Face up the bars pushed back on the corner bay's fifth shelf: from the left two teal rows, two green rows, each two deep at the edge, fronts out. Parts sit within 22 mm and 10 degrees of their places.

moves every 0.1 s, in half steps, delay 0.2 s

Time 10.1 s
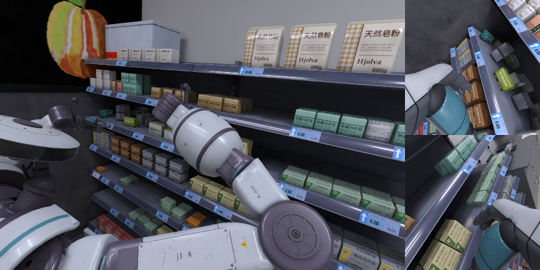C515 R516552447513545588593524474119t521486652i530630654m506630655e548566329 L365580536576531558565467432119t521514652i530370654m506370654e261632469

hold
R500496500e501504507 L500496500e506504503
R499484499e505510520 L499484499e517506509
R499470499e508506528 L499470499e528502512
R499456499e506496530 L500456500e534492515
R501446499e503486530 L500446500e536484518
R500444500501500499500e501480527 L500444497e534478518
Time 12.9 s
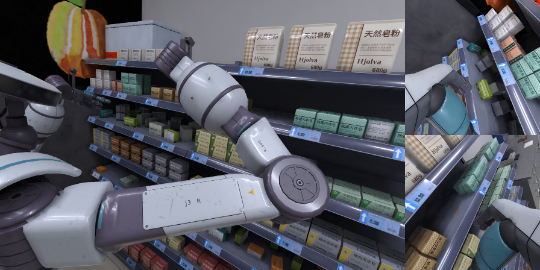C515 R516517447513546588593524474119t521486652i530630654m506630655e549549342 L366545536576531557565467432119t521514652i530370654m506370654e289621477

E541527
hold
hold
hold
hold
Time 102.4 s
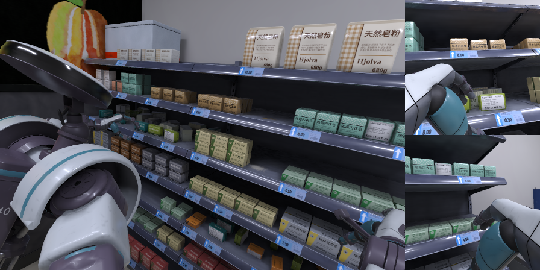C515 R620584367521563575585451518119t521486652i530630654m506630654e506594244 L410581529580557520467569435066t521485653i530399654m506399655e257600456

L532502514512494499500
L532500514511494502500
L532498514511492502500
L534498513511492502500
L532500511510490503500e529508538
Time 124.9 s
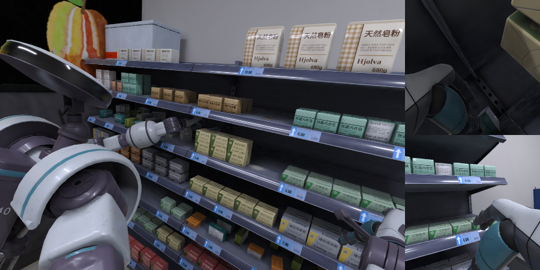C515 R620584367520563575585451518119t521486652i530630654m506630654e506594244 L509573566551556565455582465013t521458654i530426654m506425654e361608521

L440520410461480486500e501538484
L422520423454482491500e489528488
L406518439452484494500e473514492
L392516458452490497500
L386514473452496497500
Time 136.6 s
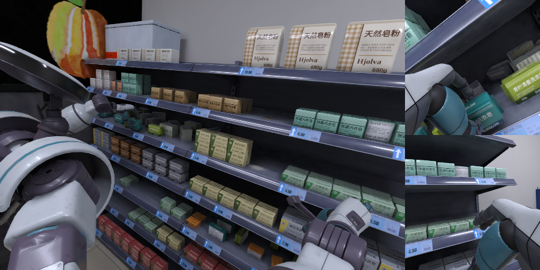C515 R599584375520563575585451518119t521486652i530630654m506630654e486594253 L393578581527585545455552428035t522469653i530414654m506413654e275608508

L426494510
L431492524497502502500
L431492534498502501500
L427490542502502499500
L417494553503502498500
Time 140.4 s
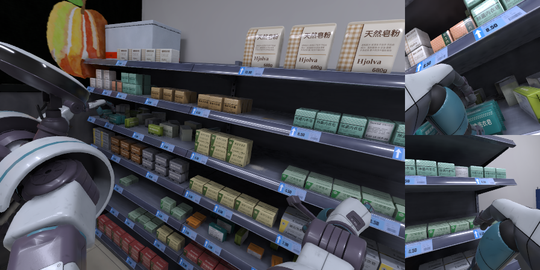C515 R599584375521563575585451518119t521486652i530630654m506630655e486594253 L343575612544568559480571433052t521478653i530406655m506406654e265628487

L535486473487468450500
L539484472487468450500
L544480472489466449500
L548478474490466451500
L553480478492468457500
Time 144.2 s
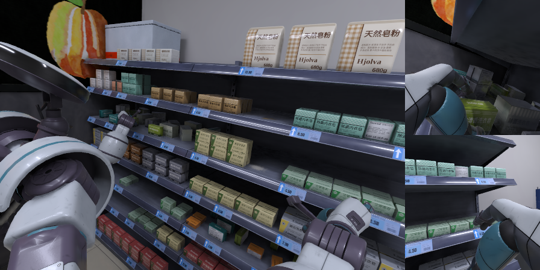C515 R599584375521563575585451518119t521486652i530630654m506630654e486594253 L380583613518547587586536463054t521478653i530405655m506404654e359660493

L500504500i500505500m500505500
L500504500t500497500i500505500m500505500
Lt500496500i500501500m500505500
Lt500496500m500505500
Lt500501500m500505500
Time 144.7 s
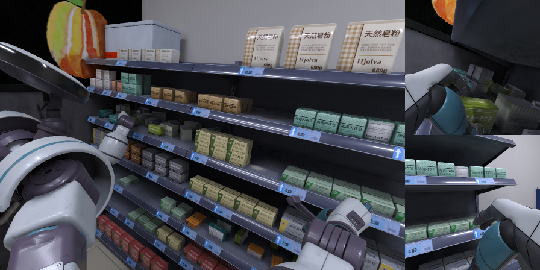C515 R599584375520563575585451518119t521486652i530630654m506630654e486594253 L379584613518547587586536463042t521474653i530411655m506412654e359660492

Lm500505500
Lm500505500
Lt500498500i500502500m500500499
Lt500491499i499506499m500501499
Lt501487498i499508499m500503499
L500494500t501486497i500509498m500504499
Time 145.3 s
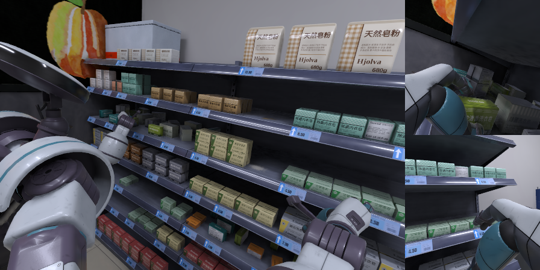C515 R599584375521563575585451518119t521486652i530630654m506630654e486594253 L379584613518547587586536463039t522473654i530410655m506418654e359660492

L500488497501502502500t501485496i500511497m500505498
L499484496t501482496i500512497m500506498e490496507
L501486494503502500500t502481496
L499490496t503479495i500512498m501507498
L500496497t503477494i500513497
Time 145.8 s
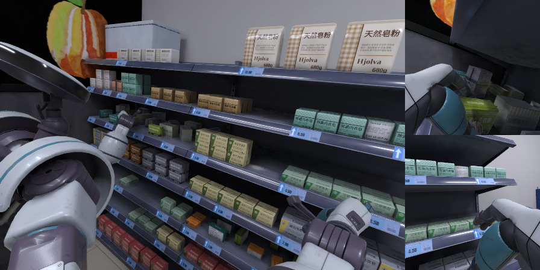C515 R599584375520563575585451518119t521486652i530630654m506630655e486594253 L380582612518546587585537462035t520471653i530414654m505419654e358660493

Lt504475494i500515497m501510497
L500498500
L500498500
L502492496501504502500
L504486492501508502500
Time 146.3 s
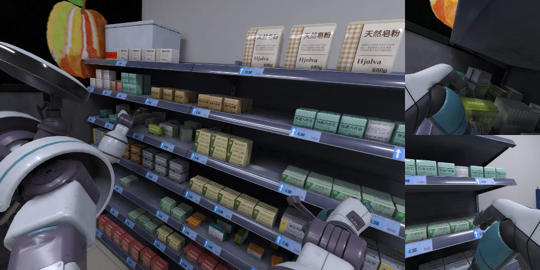C515 R599584375520563575585451518119t521486652i530630654m506630654e486594253 L380581612519546587585537462034t520471653i530415654m506419654e358660493

L505480489502516503500
L502480486504524502500
L500484483504532502500
L499490481501538502500e433508498
L499492478501544504500
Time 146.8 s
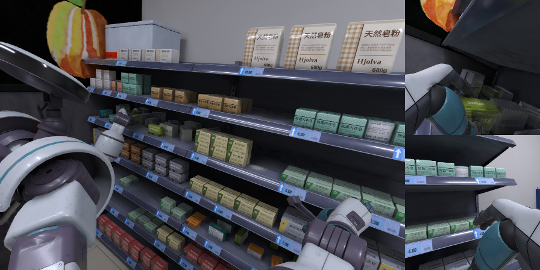C515 R599584375520563575585451518119t521486652i530630654m506630654e486594253 L381578610529545585579540453034t520471653i531415654m506419654e354660494

L500492476501548504500t505474493
L504494475502552503500
L508496477502552503500
L513498481501552502500
L519496485503552500500e406478505
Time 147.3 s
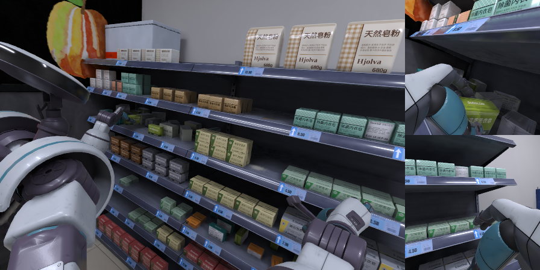C515 R599584375520563575585451518119t521486652i530630654m506630654e486594253 L384577604557546568552543427034t521471653i531415654m506420654e335661493

L522496489504552499500e410472507
L524498493504552499500e419468510
L527496496504552499500e434464514
L528498498503550498500
L528498498505550497500
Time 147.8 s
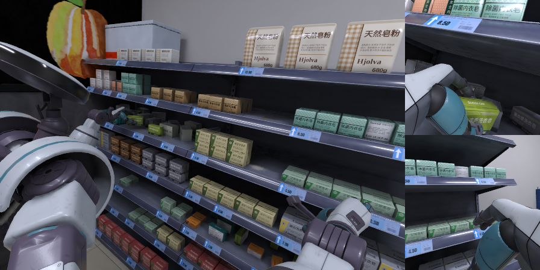C515 R599584375520563575585451518119t521486652i530630654m506630654e486594253 L391577600580546538515546413034t521471653i531415654m506420654e313656494

L528502498505550497500
L528502498507550495500
L527504500505548494500
L526510499505546494500
L525514497507540495500
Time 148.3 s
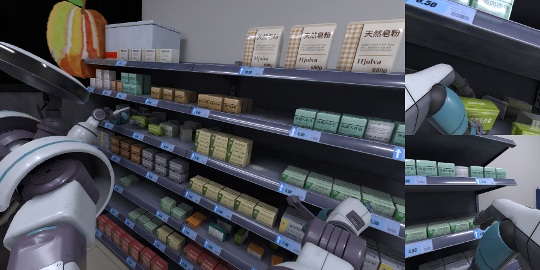C515 R599584375521563575585451518119t521486652i530630654m506630654e486594253 L399577597590544502477550417034t521471653i531415654m506420654e304646500

L522520497505530497500
L519526496503522498500
L513526498502514499500
L509524499500508500500
L504512499
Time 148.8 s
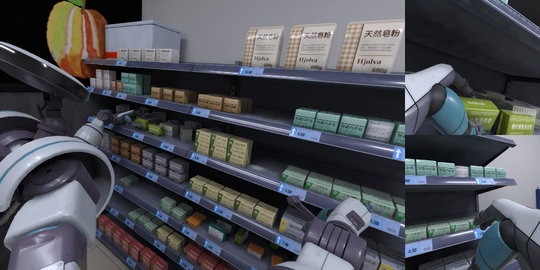C515 R599584375521563575585451518119t521486652i530630654m506630654e486594253 L405582596588542479457555428034t521471653i531415654m506420654e312644505

hold
L502506499
hold
R500500503t500502501i500499501m500498500 Lt503481495i499511497m500506498
R494498509503500500500t500505501i500495501m500495500 Lt501494499i500504499m500502499
R488496518506500501500t500508501i500492501m500492500 L503504500t500501500i500501500m500501500
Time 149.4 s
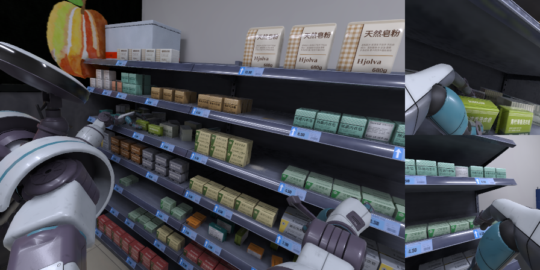C515 R599584375521563575585451518119t521486652i530630654m506630654e486594253 L405584595588542477455555429034t522470653i531414655m506419654e314644505

R481496528508498501500t500509501i500491500m500490500 L503500500i500501500m500501500
R475494537508498501500t500510500i500495498m500489500 L502496499t499501500i500501500m500500499
R467492547511498502500t500505500i500497498m500490500 L502488499t499501500i500499500m500499500
R462490554514496502500t500504500m500495500 L502478499t500503500i500497500m500497500
R454490564518494505500t500504500i500497500m500497500 L500474500t500506500i500493500m500491500
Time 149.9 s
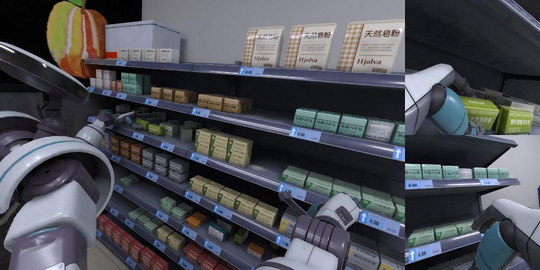C515 R595583382519559579586451516096t522500653i530615655m506616654e486596253 L406584595588542477455554429038t522473653i531412655m506418654e314644505

R448490573519494506500t500503500i500498500m500499500e514532517 L500476500502500499500t500507500i499492499m500490500
R441486583521494505500t500509501i500494501m500497500e521540527 L499480496t499503500i499496500m500492500
R437484588522492507500t500501500i500498500m500499500 L495480489502500499500i500501500m500495500
R435482592520492508500t500503500i500498500m500499500 L488476479502498499500t500498500i500503500m500498500
R437484591520492511500t500507500i500495500m500497500 L482472471503498498500m500501500
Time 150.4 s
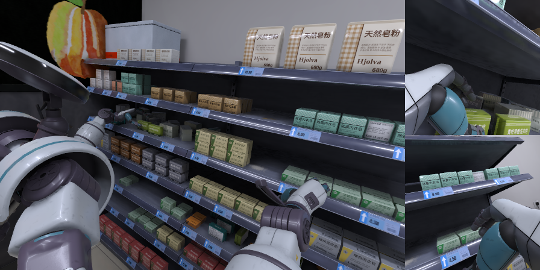C515 R581579400513546588587452512084t522507654i530611655m506611654e490604258 L406578595588542477455555430054t522479653i530404655m506406654e314642507

R437482588519492509500t500498500i500501500m500501500 L476472458502496499500t500499500
R440482586519492509500 L469480449501496502500m500501500
R441482583517492510500m500502500e542534553 L462492439500498507500
R441482583515494511500e545526554 L459504434499498513500
R441482580512494511500e546522558 L455512429501498519500
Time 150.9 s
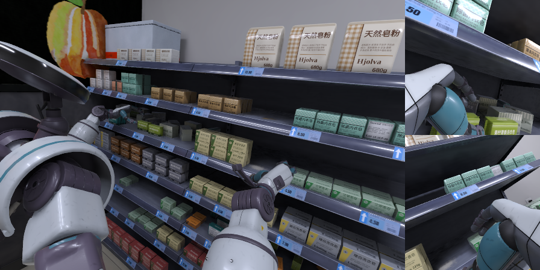C515 R565574423504532595590458510085t522506654i530611655m506611654e499617271 L400572585588543481457556429051t522477653i530406655m506406654e307643504

R444480576511494512500e547516560 L454514427501496522500e430496463
R447482574508494511500e549508559 L457514428502496523500
R449482570508494511500e549496556 L461512434501496522500
R451482566507494510500e548490554 L466510441502496520500
R450484562505496511500e547484553 L472510449501496519500
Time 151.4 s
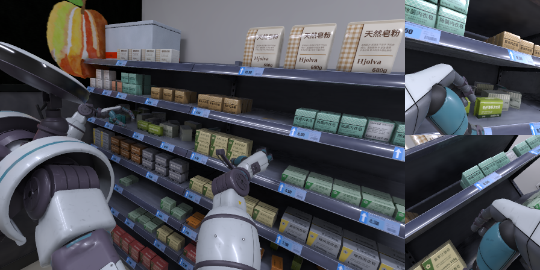C515 R550569443496522597594466511086t522505654i530612655m506612654e511622285 L388576567580558485451549428051t522477653i530407655m506406654e290643495

R451484559502496510500 L479508456499498516500
R451484556502496510500 L480506465499498513500
R454486552501494509500 L486506473500498510500
R454486549501494509500 L489502481500498507500
R454486547500496507500 L495502489
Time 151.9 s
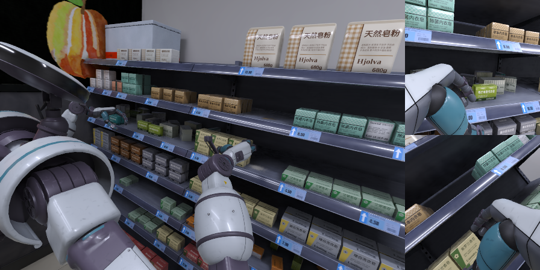C515 R538565458491518598596475513086t522505654i530612655m506612654e523619299 L382579556572568488448542426051t522477653i530407655m506406654e278641489

R454486547500496507500e531498569
R452488546499496508500e528506575 L500500500500500500500
R449488546499498508500e525514585
R441488549497498507500
R435488553497500507500
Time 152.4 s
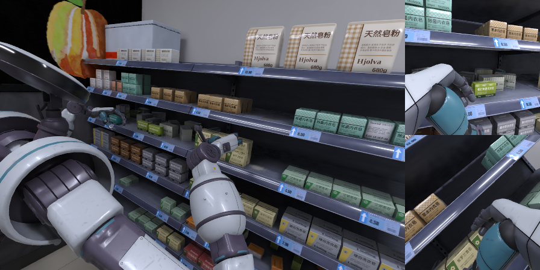C515 R525561469487517598597482516086t522505654i530612655m506612654e531619316 L381579554570570489447541425051t522477653i530407655m506406654e276640488

R426490559495500506500
R420492563495502506500e505526653
R414494565495504503500e497520659
R409498566496506501500e485518660
R403502568497506495500e475516659
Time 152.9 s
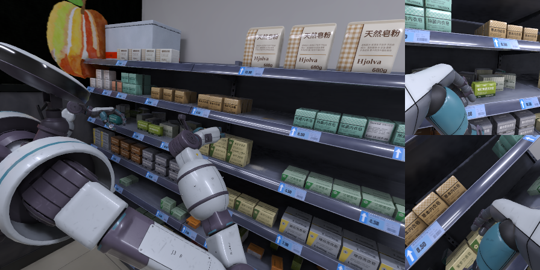C515 R508559484487519597598488516086t522505654i530612655m506612654e534626348 L381579554570570489447541425051t522477653i530407655m506406654e276639488

R400504570499506491500e466512653
R400508570499504488500e458510639
R403506571500502486500e456504621
R416512579500500483500e458502600
R430518585500498483500e463500580
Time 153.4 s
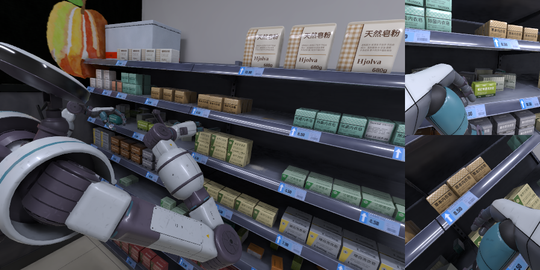C515 R483560501493521597598482511086t522505654i530612655m506612654e527630387 L381579554570570489447541425051t522477653i530407655m506406654e276639488

R455522595499496484500e472498561
R474520602497494485500e479492547 L500500500
R493520605495494486500e488488535
R507518600496494488500e492484527
R516514589496494491500e498484521
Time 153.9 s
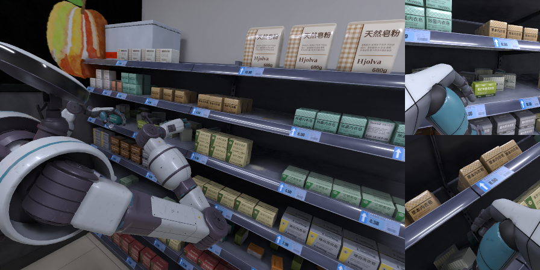C515 R470564525494524597594468513086t522505654i530612655m506612654e518629408 L380579554570570489447541425051t522477653i530407655m506406654e276640488

R520510577496494491500e501482519
R520504564494494492500e503480515
R520504552495496493500e504482512
R515500538495496496500
R512502528
